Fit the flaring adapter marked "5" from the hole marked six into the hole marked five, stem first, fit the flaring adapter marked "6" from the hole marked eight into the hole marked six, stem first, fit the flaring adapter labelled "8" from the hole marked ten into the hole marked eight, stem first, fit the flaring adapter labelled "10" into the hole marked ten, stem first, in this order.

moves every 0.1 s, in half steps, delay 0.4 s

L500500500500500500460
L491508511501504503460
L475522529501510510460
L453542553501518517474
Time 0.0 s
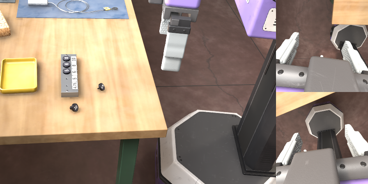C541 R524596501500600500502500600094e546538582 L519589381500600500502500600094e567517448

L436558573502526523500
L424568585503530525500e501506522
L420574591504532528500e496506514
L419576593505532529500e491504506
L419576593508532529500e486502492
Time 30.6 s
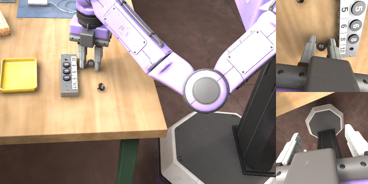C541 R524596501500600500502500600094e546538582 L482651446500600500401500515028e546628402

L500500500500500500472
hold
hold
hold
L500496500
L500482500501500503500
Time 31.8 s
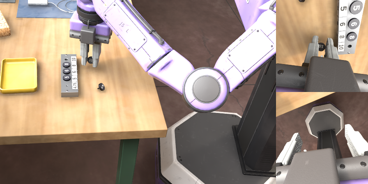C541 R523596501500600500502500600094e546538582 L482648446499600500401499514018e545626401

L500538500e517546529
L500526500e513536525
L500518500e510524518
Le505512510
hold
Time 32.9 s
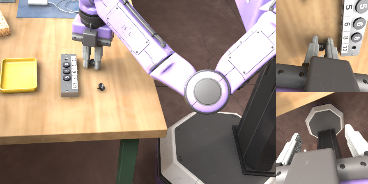C541 R524596501500600500502500600094e546538582 L483651447499600500401499514018e547628402

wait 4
L500480500
L500460500e480456471
L500446500e474438463
L500452500e476438464
L500478500501500498500e487464480
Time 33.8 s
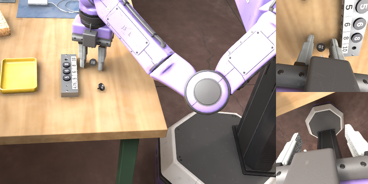C541 R524596501500600500502500600094e546538582 L483651447499600500401499514036e547628402

L500504500e499492494
L502514501e505508503
L502510501
hold
hold
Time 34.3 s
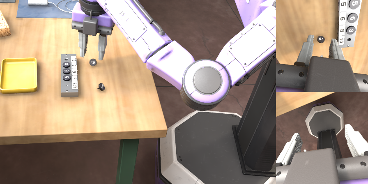C541 R524596501500600500502500600094e546538582 L483643447499600500401499514036e543618396

hold
L498512499e504516509
L498524499e511534521
L500532500e514542527
L500528500e514538527
L500522500e511530521
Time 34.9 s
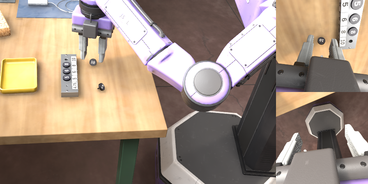C541 R524596501500600500502500600094e546538582 L483645447500600500401500514036e543619396

L500516500e508522517
Le504512509
hold
hold
hold
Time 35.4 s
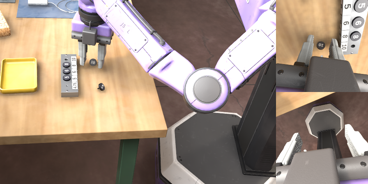C541 R524596501500600500502500600094e546538582 L483650447500600501401500514036e546626401

L500500500498500499464
hold
hold
hold
L500488500
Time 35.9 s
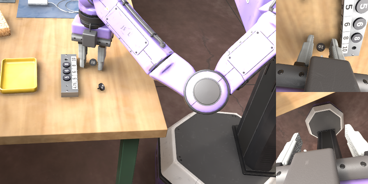C541 R524596501500600500502500600094e546538582 L483651447500600500401500514034e546628402

L500468500
L500454500e481450470
L501452498e480442464
L501472498e489460472
L501506498e504502498
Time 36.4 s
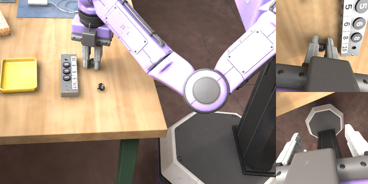C541 R524596501500600500502500600094e546538582 L483651447500600500401500514018e546627401

L500532500e514536518
L500540500e520550529
L500532500e516544527
L500522500
L502514501
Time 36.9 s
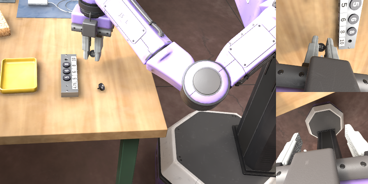C541 R524596501500600500502500600094e546538582 L483645447500600500401500514018e543619396

hold
hold
L500500500
hold
hold
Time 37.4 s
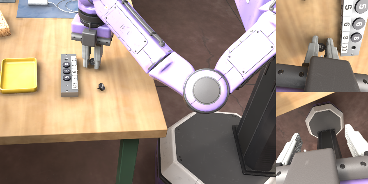C541 R524596501500600500502500600094e546538582 L483651447500600500401500514018e546627401

L500500500500500500518
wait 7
L500500500502500501464
hold
hold
hold
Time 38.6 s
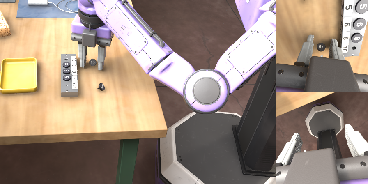C541 R524596501500600500502500600094e546538582 L483651447500600500401500514036e546627401

L500496500500492500500
L503492499498480499500e494480482
L503490499498466499500e490464470
L504492500500458500500e491454461
L504494500500454500500e492452460
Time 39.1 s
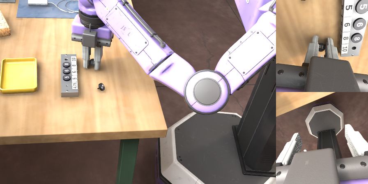C541 R524596501500600500502500600094e546538582 L483651447500600501401500514018e546628401

L504496500502452501500e492450460
L504498500500452500500e492448464
L503500499500452500500e494452468
L503500499500452500500
L504502500502452501500
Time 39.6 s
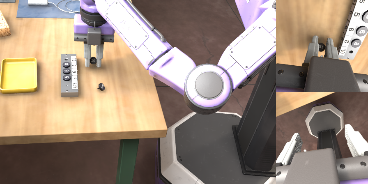C541 R524596501500600500502500600094e546538582 L484650447500600500401500488018e545621396

L503504502502456501500
L503508502500462500500
L502508501500472500500
hold
hold
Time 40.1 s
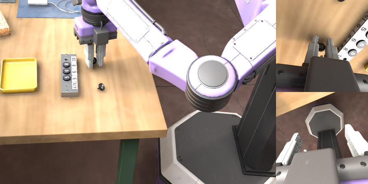C541 R524596501500600500502500600094e546538582 L485650447500600500411500454018e544612390

L500500500500498500500
hold
hold
hold
L502500501500500500510
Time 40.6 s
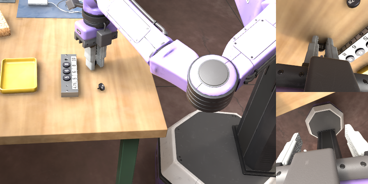C541 R524596501500600500502500600094e546538582 L485651447500600500420500441018e544611389

hold
hold
hold
L500500500507500504500
L501498498516500512500e529504473
L502498497526500519500e546500453
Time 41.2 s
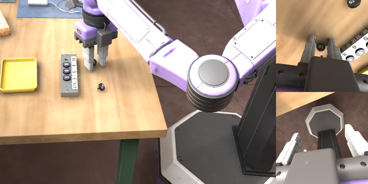C541 R524596501500600500502500600094e546538582 L485651447500600500420500440028e544611389

L500498496530502523500e558492442
L500498496528502520500
L498498499518502513500
hold
hold
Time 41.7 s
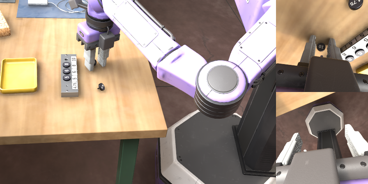C541 R523596501500600500502500600094e546538582 L485651447493599509420500440028e547612386

L500500500
hold
L501500498500498500472
hold
L500500500
hold
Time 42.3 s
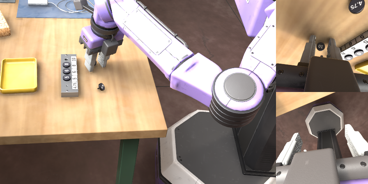C541 R523596501500600500502500600094e546538582 L485651447486597520419500441028e554611380

L500490500498496499500e494488499
L499472502497488498500e483468497
L496458502493470493500e473458502
L495454504489450488500e457454516
L494458506486432482500e450460528
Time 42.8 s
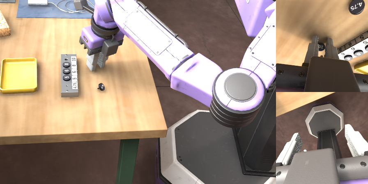C541 R524596501500600500502500600094e546538582 L485651447485597519420500440018e554611380

L491464506483420478500e445460536
L490470508485416474500e444458541
L488474509488414474500e449456541
L486480508494414472500e455458538
L486482508496414472500e466462533
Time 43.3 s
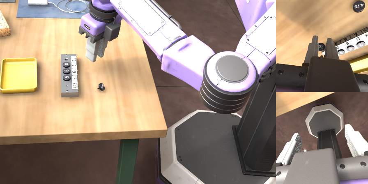C541 R524596501500600500502500600094e546538582 L484643447489599509442501419018e548603381

L484486507501414472500e469466530
L483486508504414472500e478470524
L481490507508414472500e484478518
L480490509511414474500e491486511
L480492506515414476500
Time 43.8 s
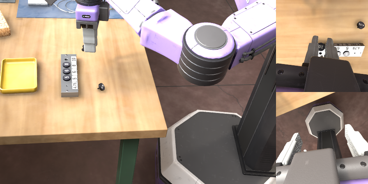C541 R524596501500600500502500600094e546538582 L481638449507600501501500400018e537595389

L478494505518414478500
L476496504522414480500
L476498504525414483500e522512472
L476500501526414485500e529518464
L477500500528414489500
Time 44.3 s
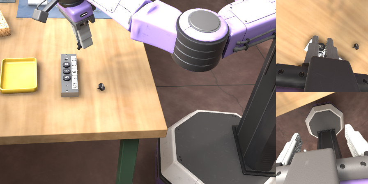C541 R524596501500600500502500600094e546538582 L477636450522596517561501421018e534590393

L475502499529414492500
L475502499530414497500
L476506497529414499500e564516443
L477508495530414505500e568514443
L480512495528416508500e571514447
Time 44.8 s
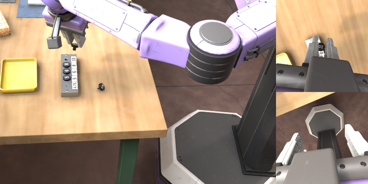C541 R523596501500600500502500600094e546538582 L472636451512588546596501473018e539592387

L481516493526420511500
L484520495521434511500
L490524496515452510500
L496522500509470508500
hold
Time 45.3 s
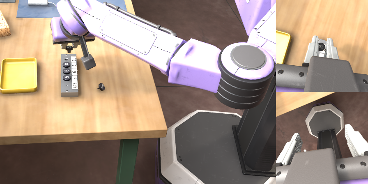C541 R524596501500600500502500600094e546538582 L467638450476576560593501536018e551595376

hold
L500500500
hold
hold
L499502502500500496500
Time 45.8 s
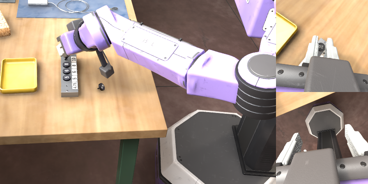C541 R524596501500600500502500600094e546538582 L465642449454569557579501562018e559595371

L497504501501500494500
L497506501501500494500
L498506499
L500506500
L502506501
L502508501
L500512500
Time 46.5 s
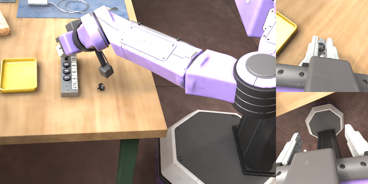C541 R524596501500600500502500600094e546538582 L465643449456569557579499562018e558595371

L500514500
L500512500
hold
hold
hold
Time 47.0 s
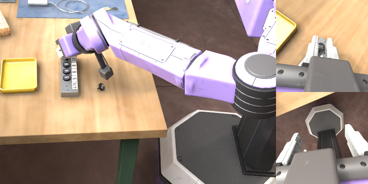C541 R524596501500600500502500600094e546538582 L465644449457570557579499562018e558596371

L500502500498500499510
hold
hold
hold
L501490498
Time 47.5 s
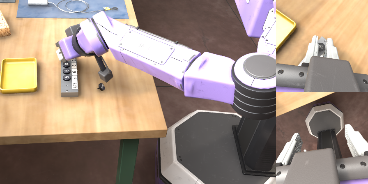C541 R524596501500600500502500600094e546538582 L465646449456569557579499562018e558596372

L503474495
L510452487
L519432477
L530422462
L537420455
